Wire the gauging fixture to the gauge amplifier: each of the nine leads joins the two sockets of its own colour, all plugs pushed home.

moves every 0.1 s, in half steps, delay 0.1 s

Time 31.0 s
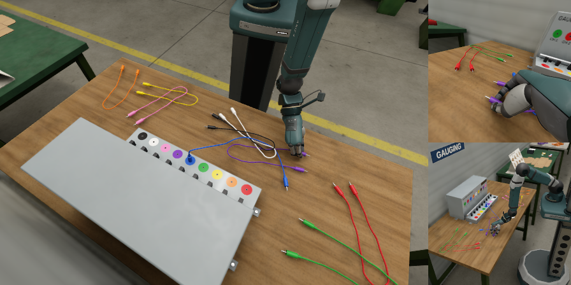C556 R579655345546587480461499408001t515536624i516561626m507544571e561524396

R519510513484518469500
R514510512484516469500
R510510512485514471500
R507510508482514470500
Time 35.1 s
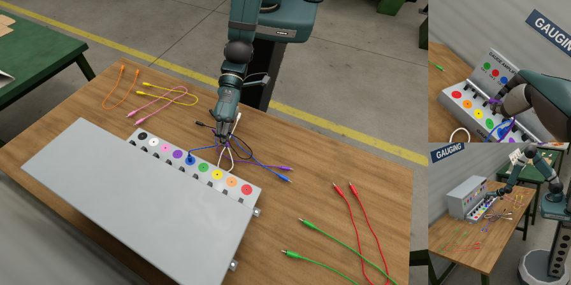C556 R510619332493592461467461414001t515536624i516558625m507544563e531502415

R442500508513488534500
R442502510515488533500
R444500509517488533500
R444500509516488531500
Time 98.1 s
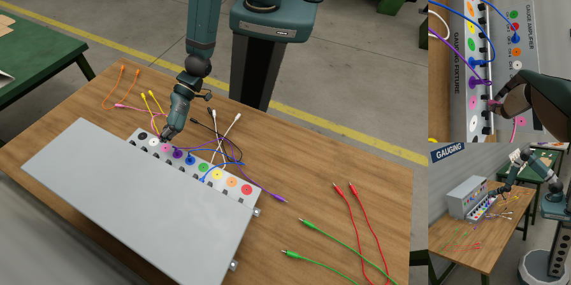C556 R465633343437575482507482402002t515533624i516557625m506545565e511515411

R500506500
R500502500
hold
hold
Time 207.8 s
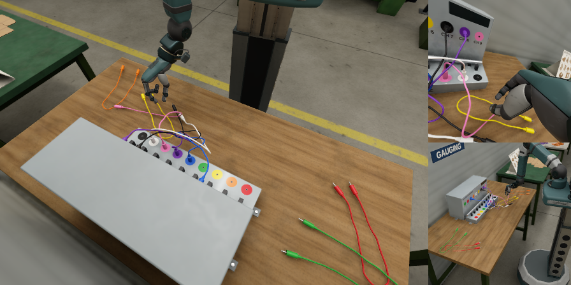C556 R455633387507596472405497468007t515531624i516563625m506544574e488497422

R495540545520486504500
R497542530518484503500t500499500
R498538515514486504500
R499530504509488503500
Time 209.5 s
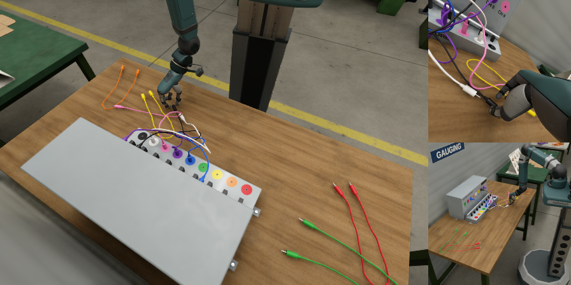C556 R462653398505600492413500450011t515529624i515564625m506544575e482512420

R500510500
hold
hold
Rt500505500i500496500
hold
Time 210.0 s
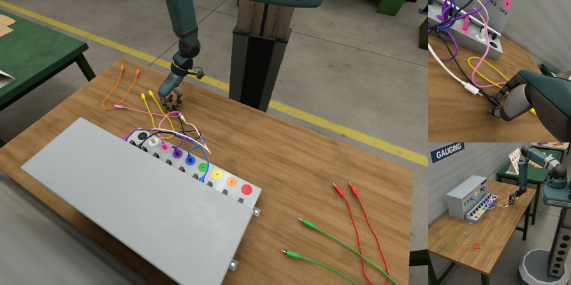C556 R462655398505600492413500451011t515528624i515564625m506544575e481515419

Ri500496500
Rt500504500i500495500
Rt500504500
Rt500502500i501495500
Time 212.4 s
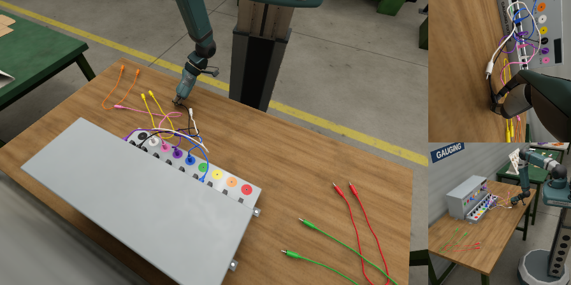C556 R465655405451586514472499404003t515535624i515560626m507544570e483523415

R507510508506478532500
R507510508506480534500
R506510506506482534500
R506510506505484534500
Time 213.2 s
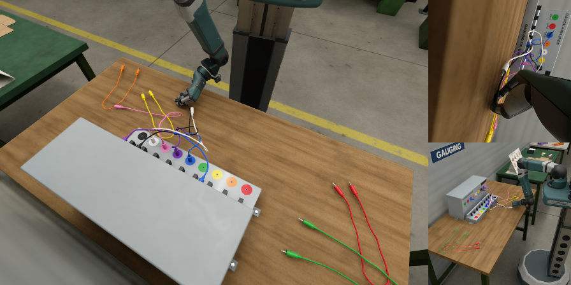C556 R466656407417556502498500400003t515535624i515561626m507544570e483541413

Ri501493498
R500500500t500506499i502489497m500500499
R499492498t501510497i503484494m500500497
R499480496t501511497
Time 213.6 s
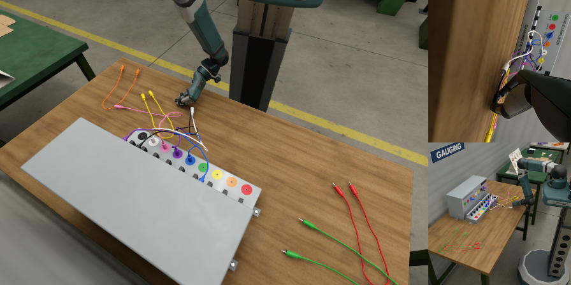C556 R466656407417556502498500400002t515535624i515560626m507544570e483541413

R496464493497502497500t501510497i502488496m500500497
R494452489491506492500t500507498i500494498m500500497
R492444488485510486500t500506499i500495499m500500497
R491442486482512483500
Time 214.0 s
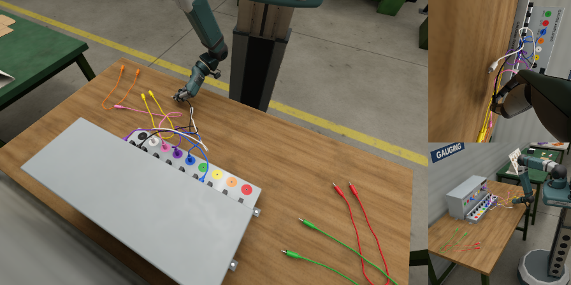C556 R466648405419559501495496400002t515534624i516558625m507544566e483534413

R488442483479516479500
R488444481476516478500t501506498
R485446478474518479500
R485450478474518479500
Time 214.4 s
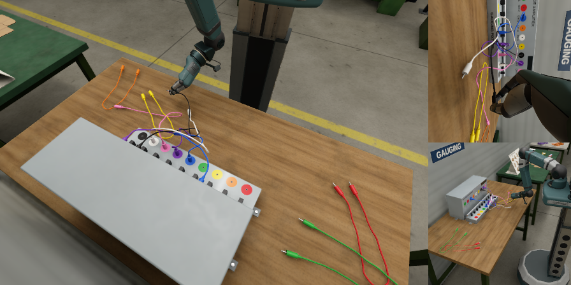C556 R464637402429571500483482403002t514534625i516558626m507544564e484519414

R484452476474518479500
R486454475474518479500
R485454473476518478500
R483456474476516476500
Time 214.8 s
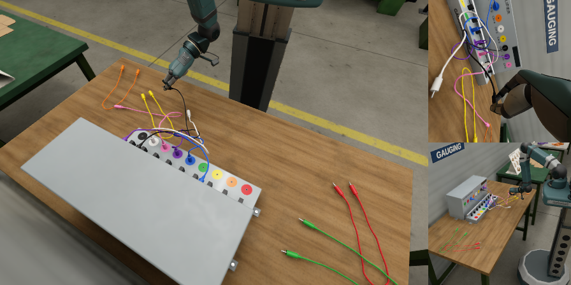C556 R461628396441580494467469411002t514534624i516558626m507544564e487506417

R483462472476518476500
R482470468474516479500
R478480463474516479500
R477488459474516479500
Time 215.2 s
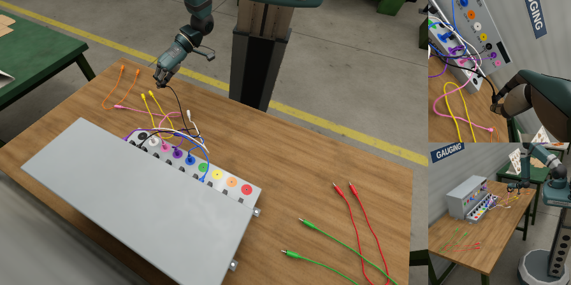C556 R458621390453587485451461422002t514534624i516558626m507544564e490497419

R476494457476516476500
R475498455476516476500
R475500455476516478500
R475500455476516478500
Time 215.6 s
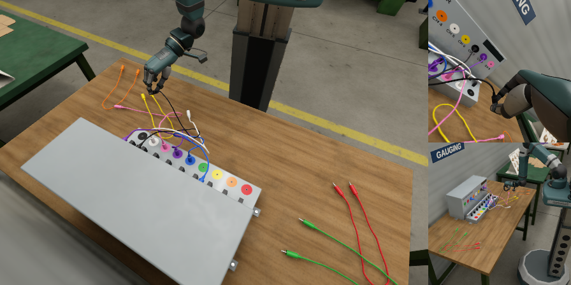C556 R453620380466590474436458436002t514534624i516558626m507544564e491496419

R475500455476516478500
R475500455474516479500
R475500455474516479500t503506498i501495498m500500501
R475502455476516476500
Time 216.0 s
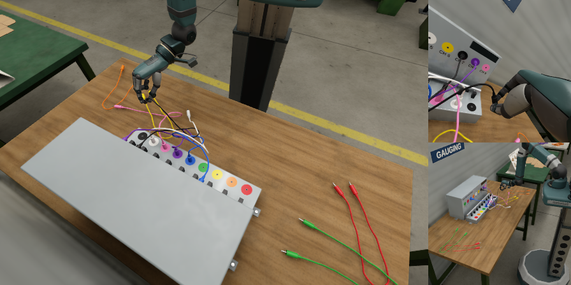C556 R449620372475590463424459450002t514534624i516558626m507544564e491498418

R475502455476516476500
R476502457476516478500
R478510463476516478500
R482520470476516478500
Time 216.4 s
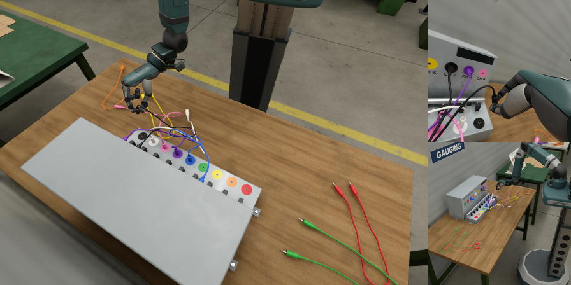C556 R444620361486585448412466468002t515534624i516558625m507544565e491501416

R487534479476516478500
R492546488478516478500
R495554497481516481500
R496554501484512484500
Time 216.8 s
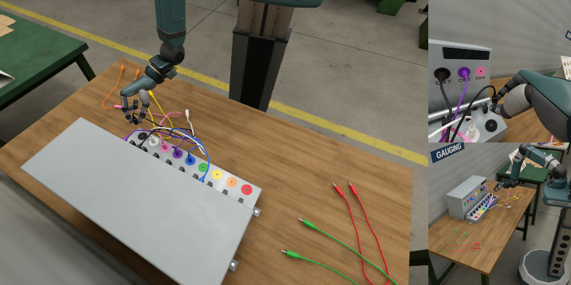C556 R442626356492578438405475482002t516534624i516558625m507544565e489509413

R499546503489508491500
R501532502494506494500
R499516503
R499506503
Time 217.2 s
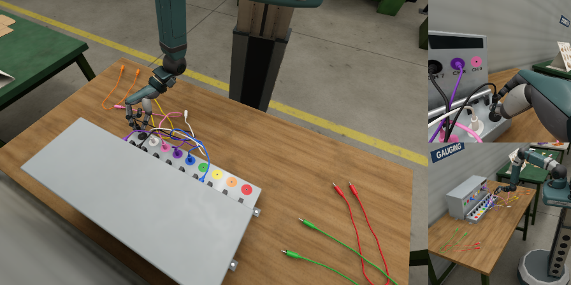C556 R441636356494573432402483490002t516534624i516558625m507544565e487519411

hold
R500500500
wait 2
R499510498507500496500
R497518497512498490500
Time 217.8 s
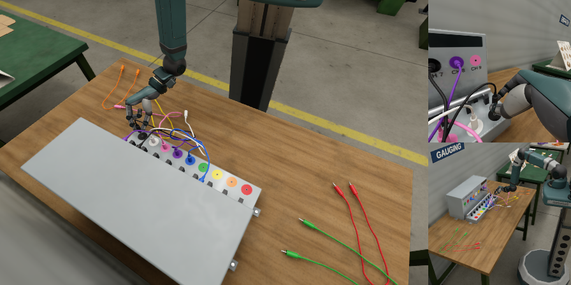C556 R441636357494573432402483490002t516534624i516558625m507544565e487519412

R497518497510498493500
R498512501
R501510502
R500508500
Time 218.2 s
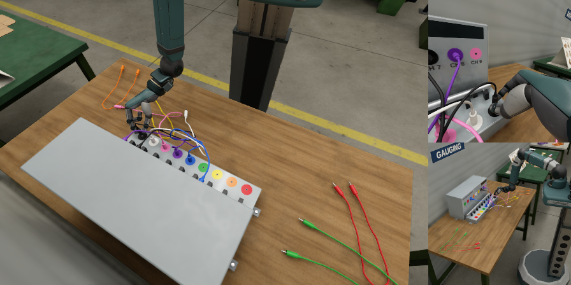C556 R441640356498577436401488489002t516534624i516558625m507544565e487520411

R500506500
Rt500506499i500496499
Ri501495499
Rt500507498i501494498
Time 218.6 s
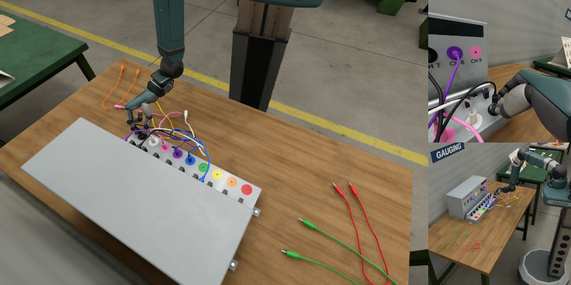C556 R441641356498577436401488489002t516534624i516558625m507544565e486521411

Rt500508498i501492498m500500499
R500504500t500511496i501488496m500501498
R500506500t501513496i502487496
R500508500t501514496i503486495
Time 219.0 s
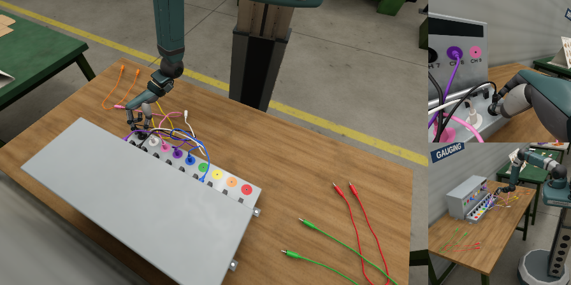C556 R441641356498577436401488489002t516535624i516558625m507544565e486521411

Ri502486495m500500499
hold
hold
R501506502t500516494i503483493
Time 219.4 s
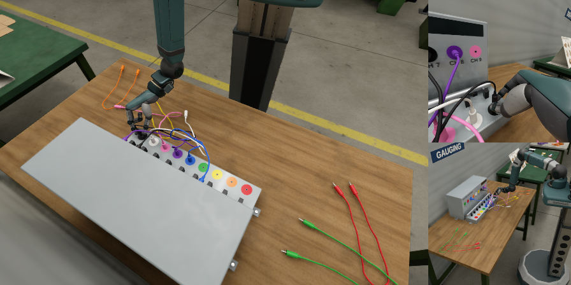C556 R441641356498577436401488489001t517535624i516558625m507545563e486521411

R503508501t500517494
R503512501
R503516501i503483493
hold
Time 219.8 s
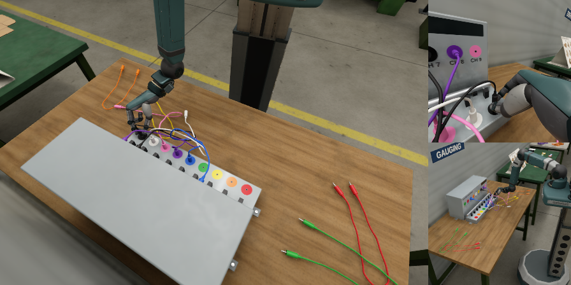C556 R441642356498577436401487489001t517536624i516558625m507545563e486522411

R503510501
hold
hold
hold
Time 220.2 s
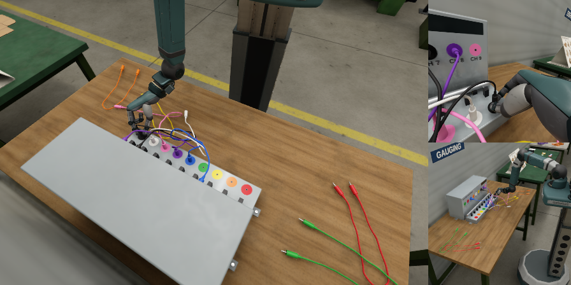C556 R441642356497577436401487489001t516536624i516558625m507545563e486523411

R500502500507498496500t500509497i502490497
R499496496510498493500t500501500i500499500
R499492496512496492500t500498500i500502500
R499490496513496494500
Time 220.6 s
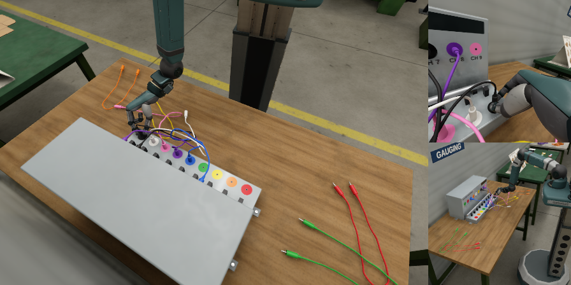C556 R441642356500579439401490488002t516535624i516558625m507545563e486521411

R499488496513496494500
R498488494513496494500
R496488495513496494500i500499500
R497488497511496494500
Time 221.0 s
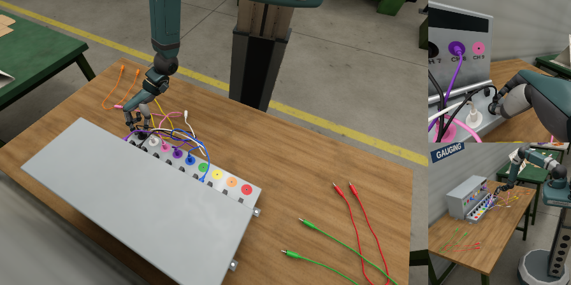C556 R441640356505584446401496484005t516533624i516560625m507545563e487516412

R499492498507498496500
Rt501501500
R500500500
Rt499505500i500495500m499499511
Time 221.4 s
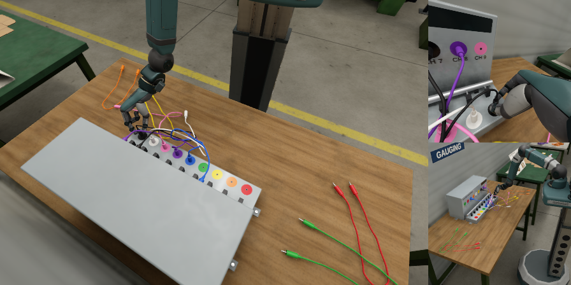C556 R441639355509587451402500482005t516533624i516560626m507545563e488513412

hold
Rt499501499i500498499
Rt501513496i502487495m500500502
Rt503525489i505476488m500500497
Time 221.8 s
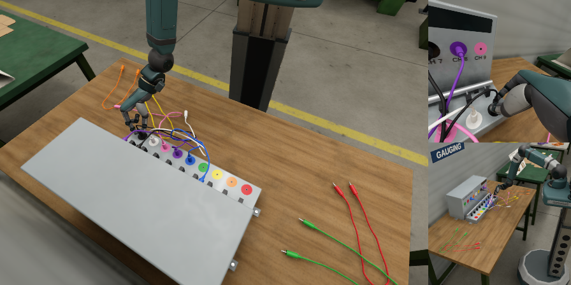C556 R441639355509587451402500482003t515534625i516559626m506544573e488513412

Rt504533485i506469484
Ri506470484m500500497
R501502502t504532485i506470484m500500497
R503506503m500500497
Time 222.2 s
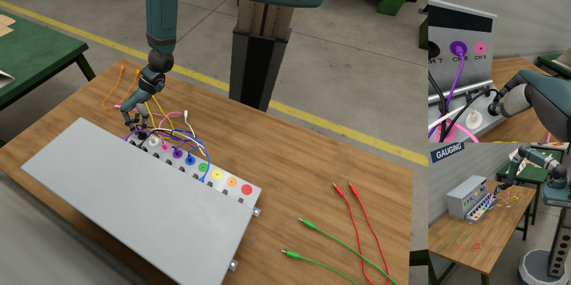C556 R441639355509587451402500482000t516536624i516557625m506544570e488514412

R506512505m500500497
R506518505
R508522506m500500497
R508524506
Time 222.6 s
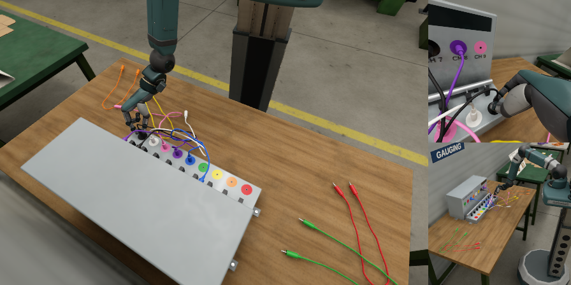C556 R441640356508586450402499482000t517536624i516557625m506544567e488514412

R508526504
R509528501m500501497
R506528500
R504530499
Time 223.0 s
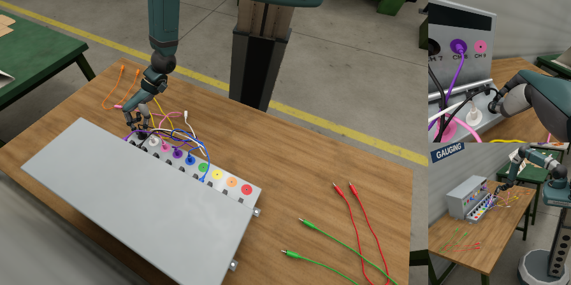C556 R442640356507586449402498482000t518536624i517557625m506545564e488515412

hold
hold
R503512501t501524490i504476489
R500502500t500508497i501492497
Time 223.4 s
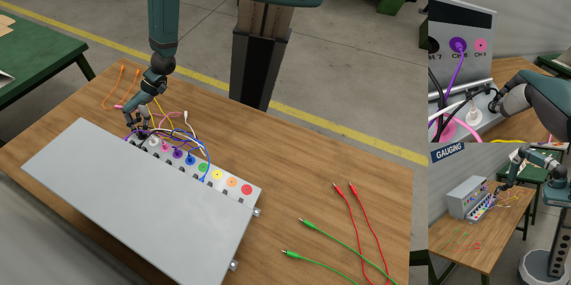C556 R441641356508586450402498482000t518536624i517557625m506545563e487516412

R500502500t500499500i500501500
R500502500t501497500i500503500
R500496506t501496500i500505500
R498488513500502500500t500498500i500502500m500500502
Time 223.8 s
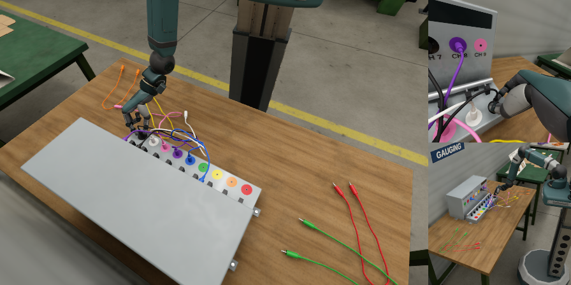C556 R441641356508587451402500482005t518533624i516560625m506545563e488515412

R499476523500504500500t499492500i500508500m500499505
R502464527500504500500t498493500i499506500m500499504
R512452530i499505500m500499506
R520444531t498498500i499502500m500501504
